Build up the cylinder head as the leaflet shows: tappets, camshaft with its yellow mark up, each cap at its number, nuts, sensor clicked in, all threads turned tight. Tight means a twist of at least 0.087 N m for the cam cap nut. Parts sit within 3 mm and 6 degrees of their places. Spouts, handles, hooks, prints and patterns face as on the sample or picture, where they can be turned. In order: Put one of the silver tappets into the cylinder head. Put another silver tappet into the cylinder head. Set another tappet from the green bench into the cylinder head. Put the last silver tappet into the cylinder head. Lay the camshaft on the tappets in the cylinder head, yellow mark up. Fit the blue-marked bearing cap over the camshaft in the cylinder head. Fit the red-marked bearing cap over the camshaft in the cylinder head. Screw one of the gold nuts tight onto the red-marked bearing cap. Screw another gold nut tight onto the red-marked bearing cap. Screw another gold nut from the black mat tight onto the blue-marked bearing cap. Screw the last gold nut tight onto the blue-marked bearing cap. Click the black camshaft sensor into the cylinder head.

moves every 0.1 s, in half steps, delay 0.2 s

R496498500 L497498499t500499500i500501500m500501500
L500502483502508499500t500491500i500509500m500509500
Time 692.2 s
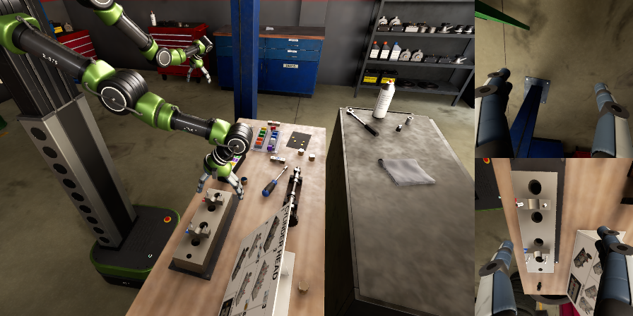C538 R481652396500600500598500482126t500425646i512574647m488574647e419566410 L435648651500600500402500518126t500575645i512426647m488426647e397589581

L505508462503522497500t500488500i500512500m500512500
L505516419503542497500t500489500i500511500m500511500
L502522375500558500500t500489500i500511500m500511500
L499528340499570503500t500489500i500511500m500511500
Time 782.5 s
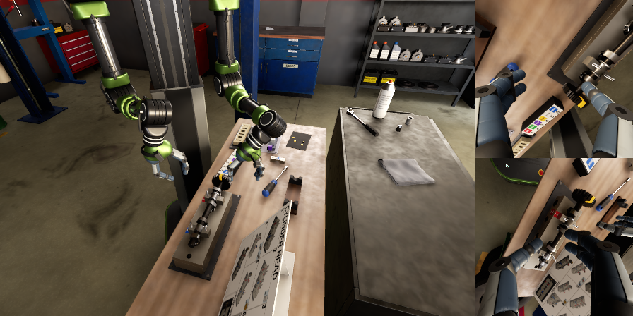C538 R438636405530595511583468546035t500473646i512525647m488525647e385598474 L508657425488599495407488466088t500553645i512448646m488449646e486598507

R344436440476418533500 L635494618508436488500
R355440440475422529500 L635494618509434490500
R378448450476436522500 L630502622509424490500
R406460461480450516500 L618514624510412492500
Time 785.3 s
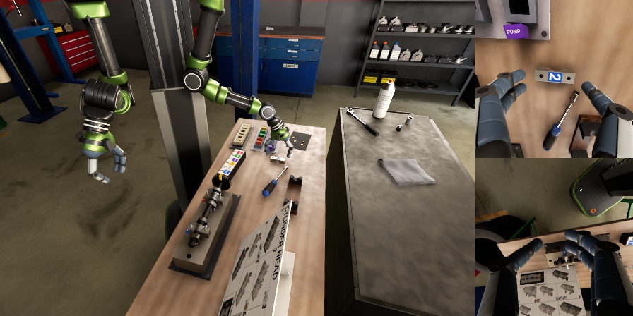C538 R401621389500600500539500592035t500473646i512525647m488525647e381598481 L548685492500600501594500465088t500553645i512448646m488449646e454591506

L501500502
hold
hold
L500514500
L502528499498502501500
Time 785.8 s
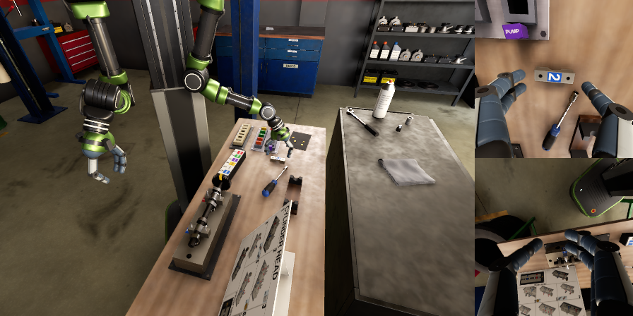C538 R401622389500600500539500592035t500473646i512525647m488525647e381598481 L548686492500600501594500465088t500553645i512448646m488449646e455591506

L502540499
L500542500
L500538500
L501528502
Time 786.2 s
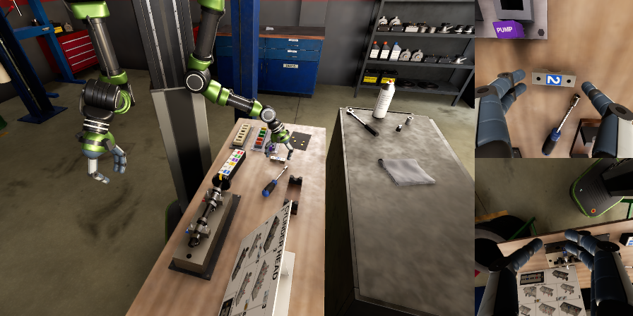C538 R401622389500600500539500592035t500473646i512525647m488525647e381598481 L548692492500600500593500464088t500553645i512448646m488449646e457592505

L501518502
hold
hold
hold
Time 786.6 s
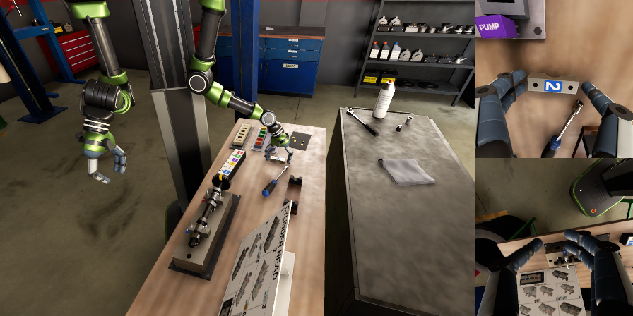C538 R401622389500600500539500592035t500473646i512525647m488525647e381598481 L548694492500600500593500464088t500553645i512448646m488449646e459593505

hold
L499498503t500495500i500506500m500506500
hold
Lt500495500m500506500
Lt500495500i500506500m500506500
Lt500495500i500506500m500506500
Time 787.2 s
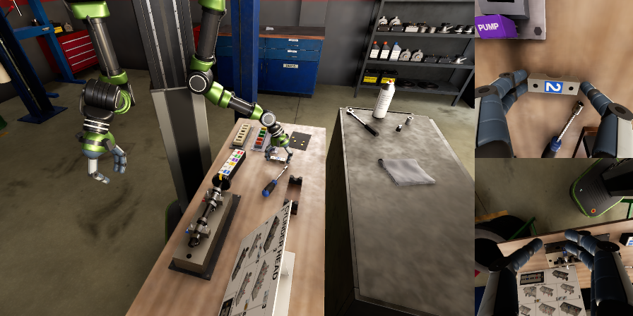C538 R401622389500600500539500592035t500473646i512525647m488525647e381598481 L548694492500600500593500464079t500550645i512453646m488453646e459593505

Lt500495500m500506500
Lt500499500i500505500m500505500
Lt500494500
Lt500487499i500509500m500509500
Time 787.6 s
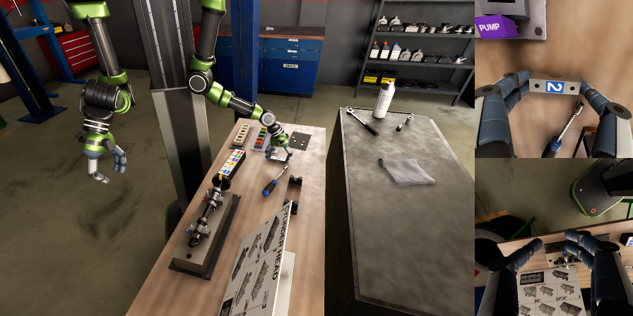C538 R401622389500600500539500592035t500473646i512525647m488525647e381598481 L548694492500600500593500464070t500545645i512458646m488458646e459593505

Lt500480498i500512499m500512499
L499494503t500482498i500513499m500513499
L499488503t500482498i500515499m500515499
L499478503
L498470501i500515498
L500464500
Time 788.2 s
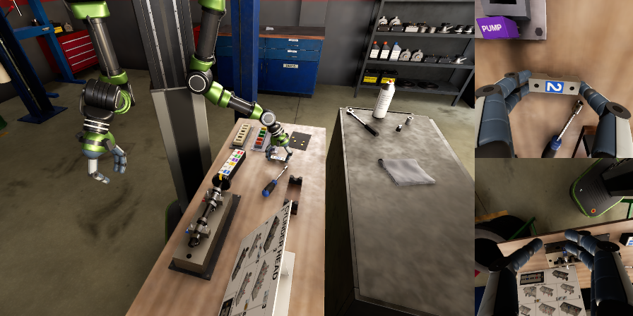C538 R401622389500600500539500592035t500473646i512525647m488525647e381598481 L548693492500600500593500464069t500544645i512458647m488459647e458593505

L500462500
L501472502
hold
hold
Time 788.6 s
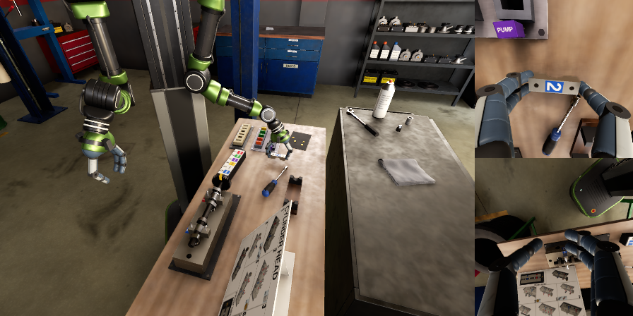C538 R401622389500600500539500592035t500473646i512525647m488525647e381598481 L548687492500600500593500464067t500544645i512461646m488458647e456592505

hold
hold
L489492500500518500500
L478486498500540500500
L470482488500568500500
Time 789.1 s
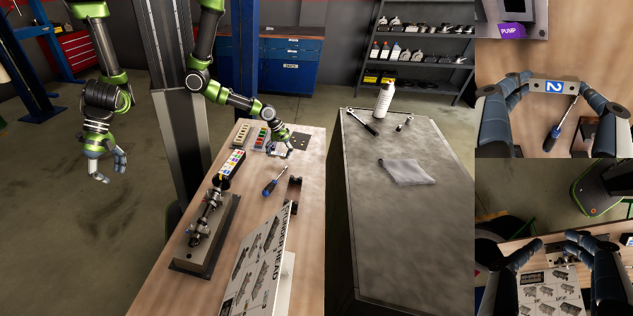C538 R401622389500600500539500592035t500473646i512525647m488525647e381598481 L548687492500600500593500464068t500544645i512460646m488458647e455592505

L465484475499592498500
L466486462497610499500
L467490453497620499500
L469494448497626499500
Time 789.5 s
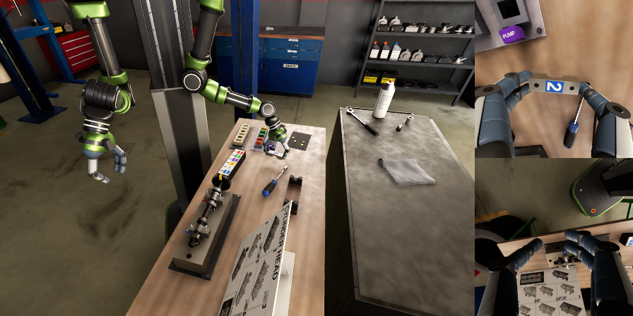C538 R401622389500600500539500592035t500473646i512525647m488525647e381598481 L543685490499600501574501433068t500544645i512459646m488458647e453591503

L470496445497626499500
L470498443498626501500
L468498444499626503500
L467496442501628502500
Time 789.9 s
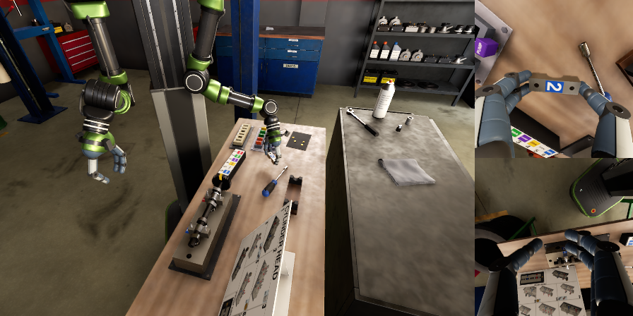C538 R401622389500600500539500592035t500473646i512525647m488525647e381598481 L538684480501600501507501400068t500544645i512458646m488458647e458593506

L466496438501628502500
L464496434503626501500
L462494429502626499500
L458492424504626499500
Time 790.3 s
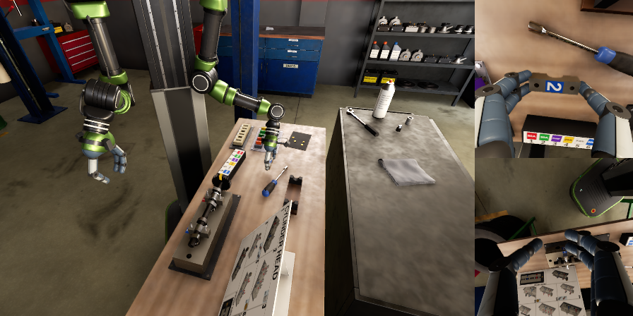C538 R401622389500600500539500592035t500473646i512525647m488525647e381598481 L533684470501600501442501419068t500544645i512458646m488458647e467595510

L456490418503626497500
L451488412502626495500
L448486404501626491500
L446484399498626490500
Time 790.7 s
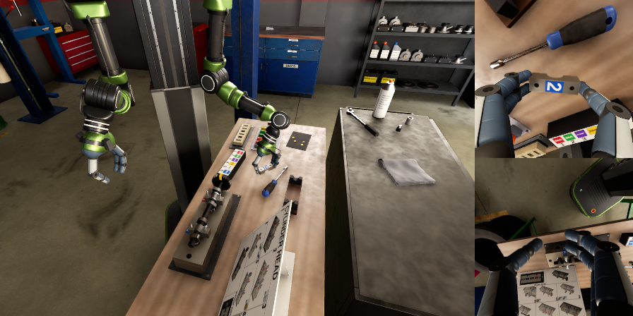C538 R401622389500600500539500592035t500473646i512525647m488525647e381598481 L527683459504600501406504466068t500544645i512458646m488458647e478597512

L443482396496626491500
L445482390494628490500
L446482386489632487500
L447482383485632489500
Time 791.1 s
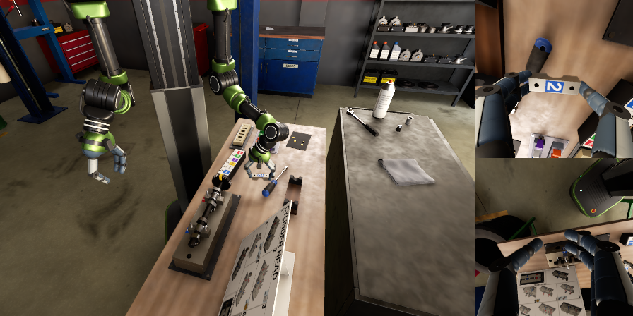C538 R401622389500600500539500592035t500473646i512525647m488525647e381598481 L519681443509600497407510534068t500544645i512458646m488458647e487598507

L443482385486632490500
L443480389489628494500
L441478396493624494500
L441472403498622494500
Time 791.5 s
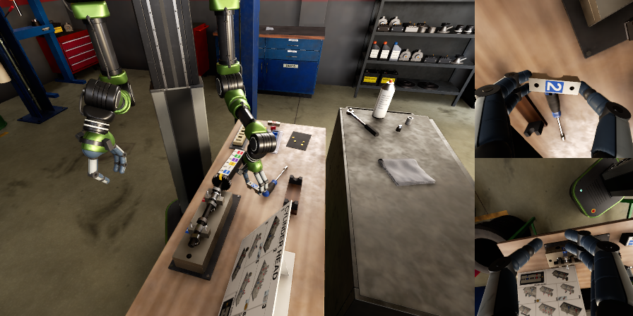C538 R401622389500600500539500592035t500473646i512525647m488525647e381598481 L510678421507598482461520590068t500544645i512458646m488458647e491598497

L440464405502620493500
L431454404506618493500
L422446403510618492500
L406436405514618491500
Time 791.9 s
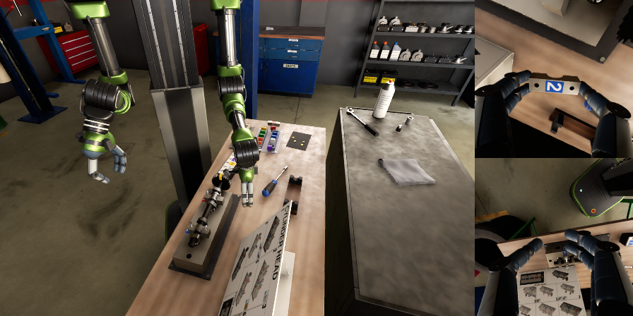C538 R401622389500600500539500592035t500473646i512525647m488525647e381598482 L502674407499598479518521596068t500544645i512458646m488458647e491596484

L391428411517620487500
L384426420520620484500
L384432431519620482500
L387448434513622482500
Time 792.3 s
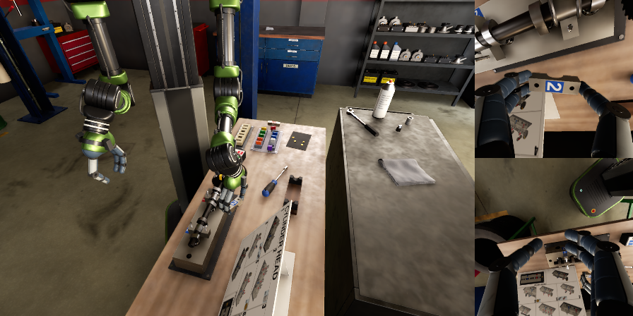C538 R401622389500600500539500592035t500473646i512525647m488525647e381598482 L486663390494599492579510560068t500544645i512458646m488458647e485592469

L394466436506620487500
L408486443502610493500
L424502452500592496500
L449522468499564498500
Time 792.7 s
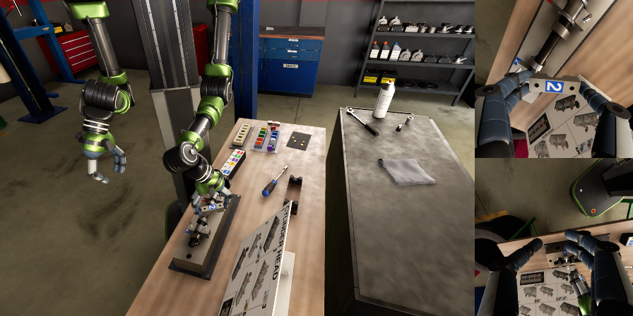C538 R400622389500600500539500592035t500473646i512525647m488525647e381598482 L470657381499600499600501507068t500544645i512458646m488458647e477588462

L469536482500538500500
L487532494
hold
hold
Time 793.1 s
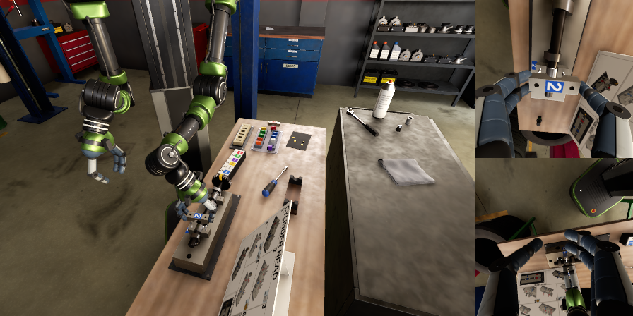C538 R400622389500600500539500592035t500473646i512525647m488525647e381598482 L462660375500600500596500472068t500544645i512458646m488458647e474586459

R501498504 L501500502
hold
hold
hold
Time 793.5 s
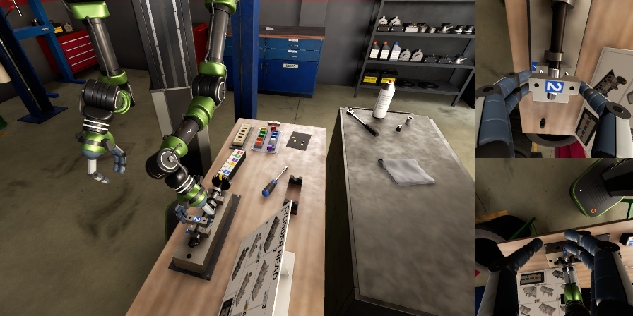C538 R400622389500600500539500592035t500473646i512525647m488525647e381598482 L462662375500600500596500471068t500544645i512458646m488458647e474586459

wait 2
L501500504501500502500
L500504506503502501500
L500508506
L500512504
L499520503501500502500
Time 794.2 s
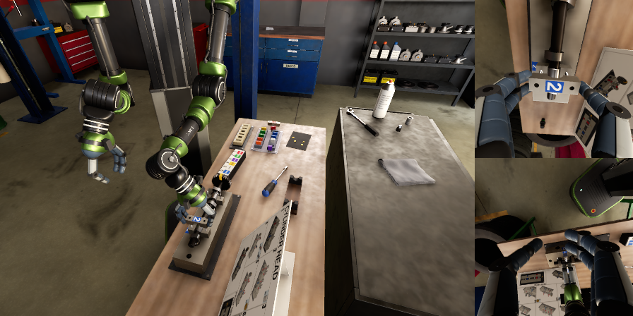C538 R400622389500600500539500592035t500473646i512525647m488525647e381598482 L462663375500600501596501470068t500544645i512458646m488458647e474586459

L501528502
L501534502
L501534502
L501524502
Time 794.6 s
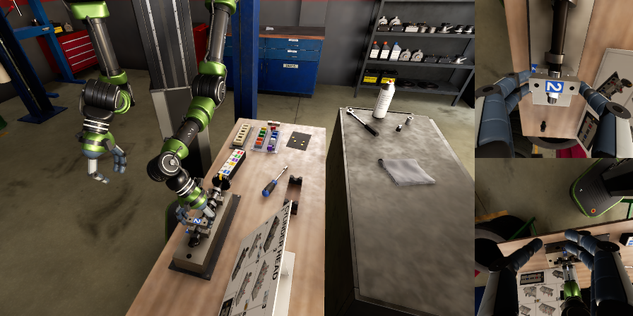C538 R400622389500600500539500592035t500473646i512525647m488525647e381598482 L462666375499600502595501470068t500544645i512458646m488458647e473585458

hold
L501504504
hold
hold
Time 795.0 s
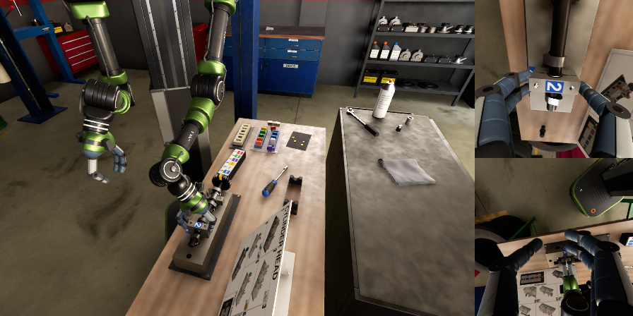C538 R400622389500600500539500592035t500473646i512525647m488525647e381598482 L462670375499600502595502470068t500544645i512458646m488458647e473584456

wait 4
Lt500491500i500508500m500507499
Lt500499500i500500501m500500501
Lt500501500i500499500m500498500
L501498504t500503500i500498500m500497500
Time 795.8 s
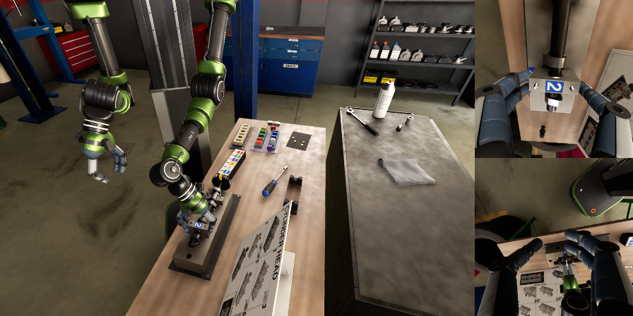C538 R400622389500600500539500592035t500473646i512525647m488525647e381598482 L462670375499600501595502470069t500544645i512458646m488458647e473584456

Lt500504500i500497500m500497500
Lt500507500i500492500m500493500
Li500493500
Lt500503500
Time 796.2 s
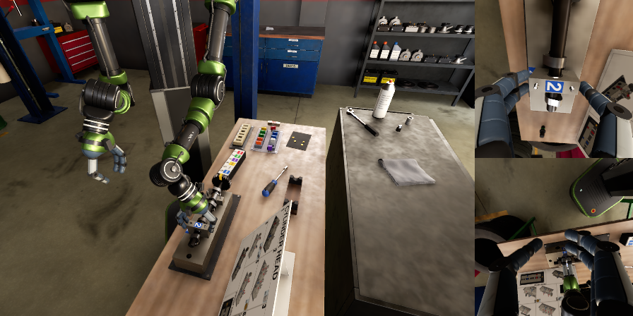C538 R400622389500600500539500592035t500473646i512525647m488525647e381598482 L462670375499600501595502470078t500549645i512454647m488454647e473584457

Lt500501500m500498499
hold
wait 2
L501478502t500501500i500499500m500499500
L504456505
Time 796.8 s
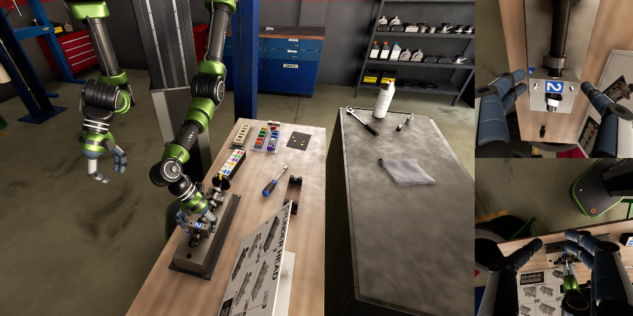C538 R400622389500600500539500592035t500473646i512525647m488525647e381598482 L462670375499600501595502470086t500552645i512449647m488449646e473584457

L515430516500504500500m500499500
L532420533499508498500
L558432561499514498500
L582452584497518499500
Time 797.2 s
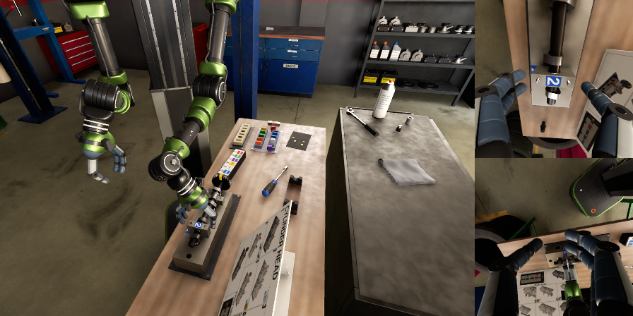C538 R400622389500600500539500592035t500473646i512525647m488525647e381598482 L463662377499600501595501469087t500553645i512448647m488449646e475588462

L595472597497522499500
L592482595497522499500
L578488580499518498500
L558490561499514498500
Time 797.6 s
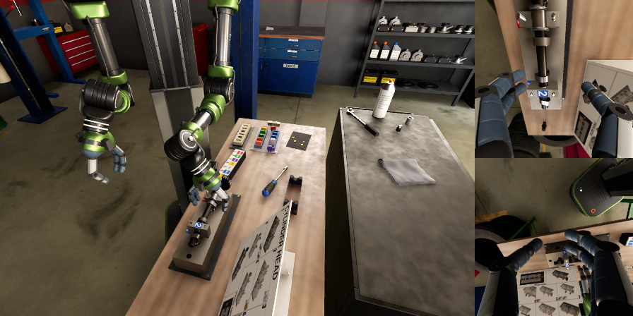C538 R401622390500600500539500592035t500473646i512525647m488525647e381598482 L476656390499600500591500459087t500553645i512448647m488449646e483595481

L536494538
hold
hold
hold
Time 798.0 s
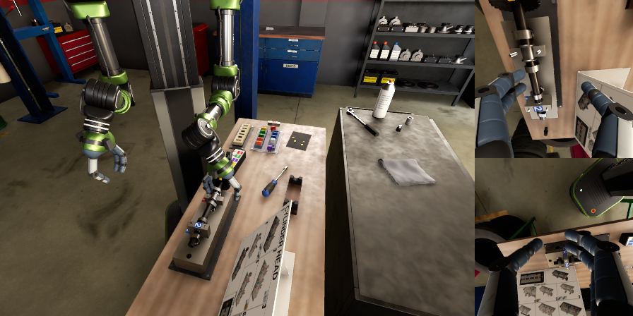C538 R401622389500600500539500592035t500473646i512525647m488525647e381598482 L483655398500600500588500453087t500553645i512448647m488449646e487597491

hold
hold
B501499503
B503496513
B507493527
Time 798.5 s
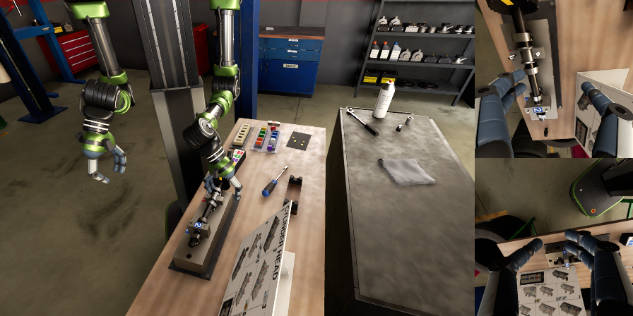C538 R401622389500600500539500592035t500473646i512525647m488525647e381598481 L484655398500600500589500453087t500553645i512448647m488449646e487597491

B511489542
B514485554
B517482563
B519481568
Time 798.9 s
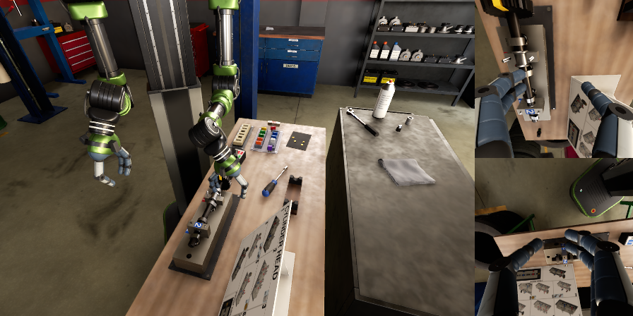C538 R410621383500600500530500595035t500473646i512525647m488525647e381598470 L492654400500600499593500462087t500553645i512448647m488449646e485597492

B520481571
B519482572
B518482569
B516484562
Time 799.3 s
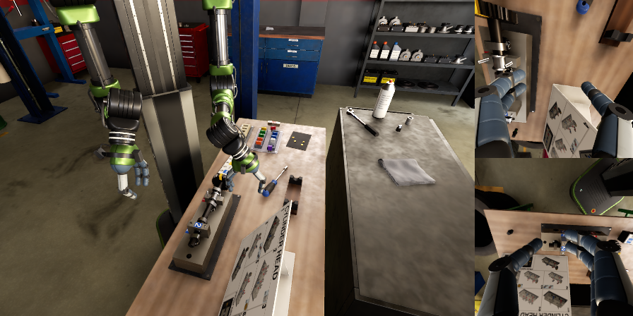C538 R434622369500600500507500600035t500473646i512525647m488525647e385598450 L509655405500600500599500485087t500553645i512448647m488449646e482597494

B514486552
B510489540
B507493527
R498498505500500500500 B503497512
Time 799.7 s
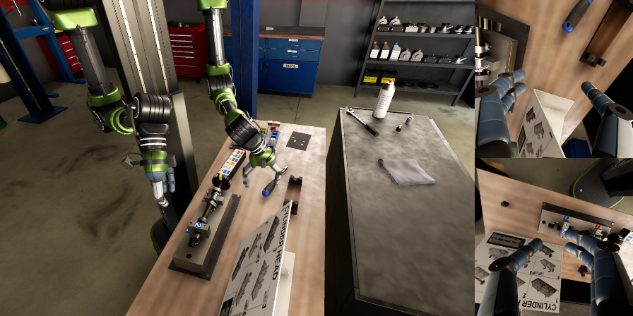C538 R451622365500600500491500600035t500473646i512525647m488525647e391598436 L520655411500600500600500500087t500553645i512448647m488449646e479597495

hold
hold
hold
hold
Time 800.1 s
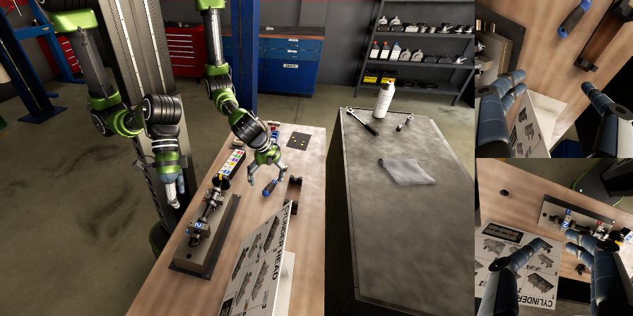C538 R454622364500600500488500599035t500473646i512525647m488525647e391598435 L522655413500600500600500503087t500553645i512448647m488449646e479597495

hold
L503498518500482500500
L508498542500460500500
L513496574500428500500
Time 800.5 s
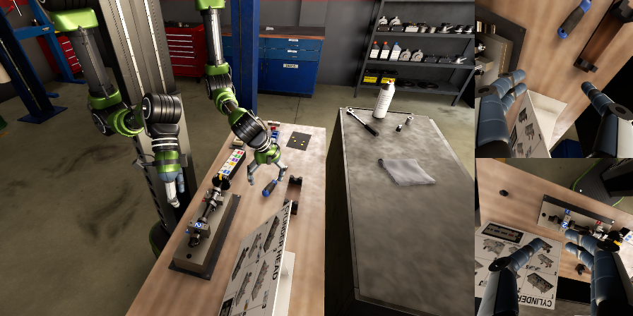C538 R454622364500600500488500599035t500473646i512525647m488525647e392598434 L522655413500600500600500504087t500553645i512448647m488449646e479597495

L518496596501404502500
L510498605499388509500
L504502601493384515500
L516506580482388515500
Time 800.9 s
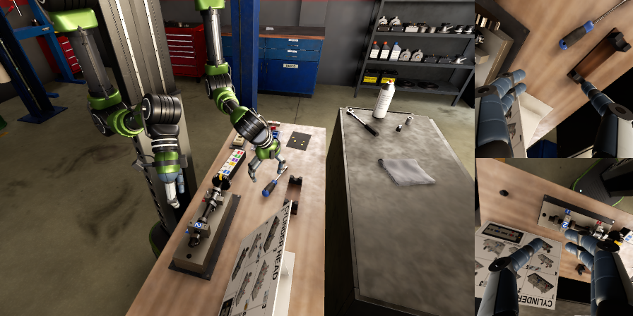C538 R454622364500600500488500599035t500473646i512525647m488525647e392598434 L524654424500600499591501541087t500553645i512448647m488449646e478598499

L537506559472392511500
L560504550465394505500
L576500554461392500500
L589498571463388497500
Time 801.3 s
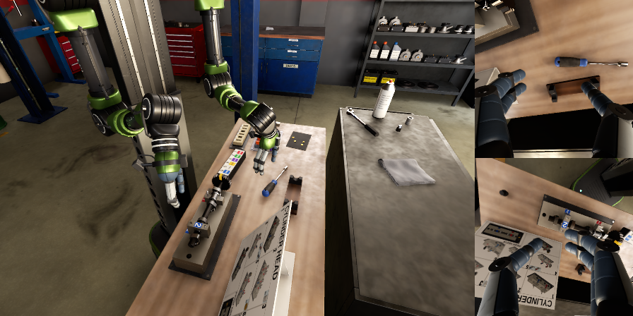C538 R454622364500600500488500599035t500473646i512525647m488525647e392598434 L529655437497599484544516588087t500553645i512448647m488449646e477598504

L599496586466382496500
L601496607470376499500
L602498626474372499500
L597502647477368500500
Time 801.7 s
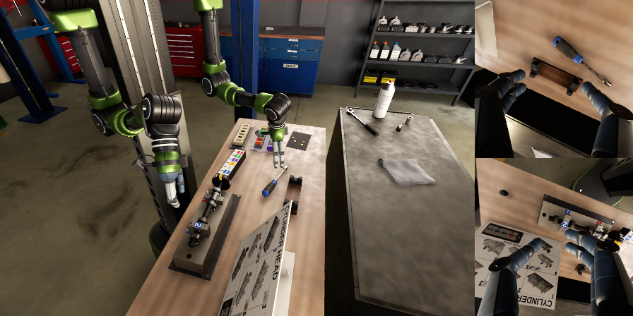C538 R454622364500600500488500599035t500473646i512525647m488525647e392598434 L542655446512594468493533594087t500553645i512448647m488449646e474598508

L589504665479364502500
L578508680480360503500
L563512692481358507500
L544518699483356511500
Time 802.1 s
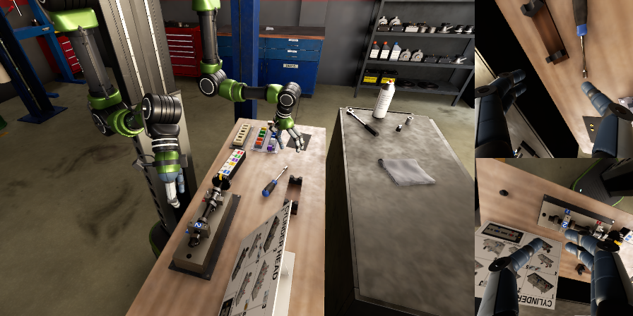C538 R454622364500600500488500599035t500473646i512525647m488525647e392598434 L559655473536590474428544553087t500553645i512448647m488449646e471598508

L526522702484356515500
L508528700486358518500
L491532694484360521500
L473534682481364524500
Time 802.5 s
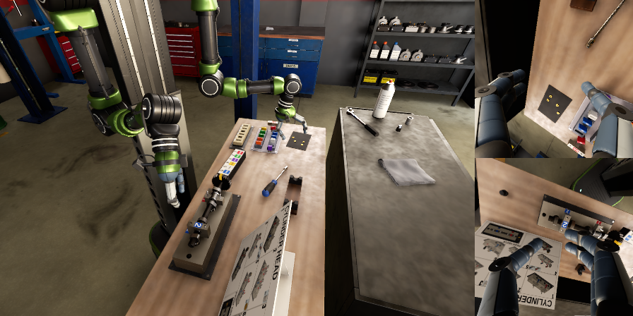C538 R454622365500600500488500599035t500473646i512525647m488525647e392598434 L565658501542591494409541491087t500553645i512448647m488449646e472598506

L457536668478368528500
L445538647475372531500
L439538631472376534500
L437538610471380535500
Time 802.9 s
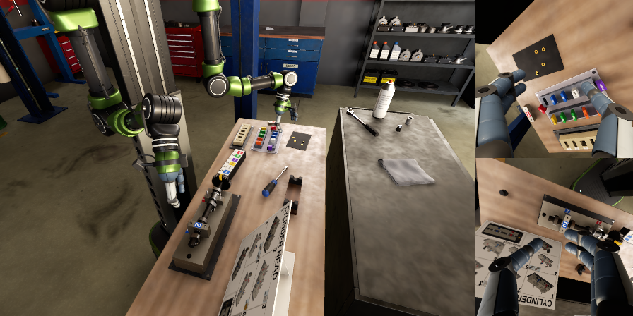C538 R455622365500600500488500599035t500473646i512525647m488525647e392598434 L561664530527596509437525427087t500553645i512448647m488449646e477598507

L445536598470384533500
L468538600476382522500
L493542610485378512500
L512546620495374504500
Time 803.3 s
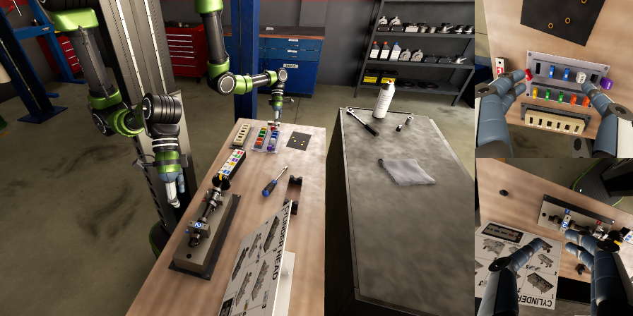C538 R455622365500600500488500599035t500473646i512525647m488525647e392598434 L551670548504600503493503400087t500553645i512448647m488449646e483598513

L521548627498374501500
L523548626502376499500
L522546620502382499500
L519538600502400499500
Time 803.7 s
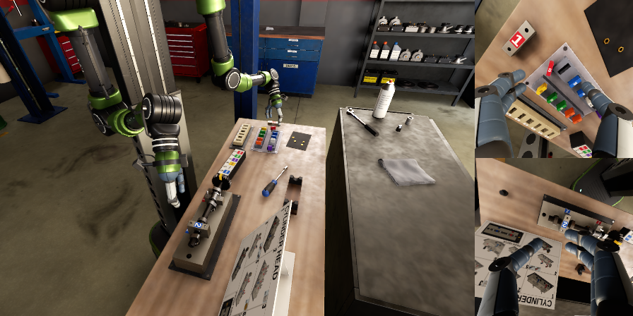C538 R455622365500600500488500599035t500473646i512525647m488525647e392598434 L553679569500600499565499424087t500553645i512448647m488449646e488596521

L515528578502422499500
L508516548504452499500
L503508525
hold
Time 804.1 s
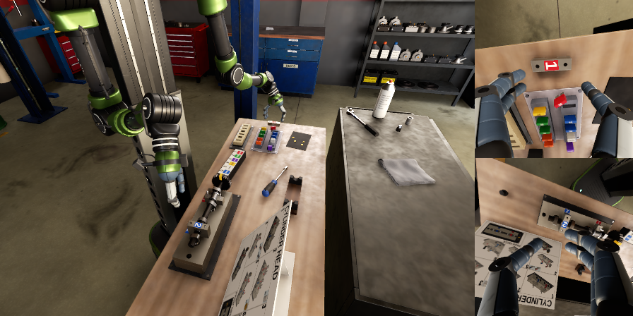C538 R455621365500600500488500599035t500473646i512525647m488525647e392598434 L555684582500600499591500459087t500553645i512448647m488449646e491595527

hold
hold
L498498501500500500500
L498502501
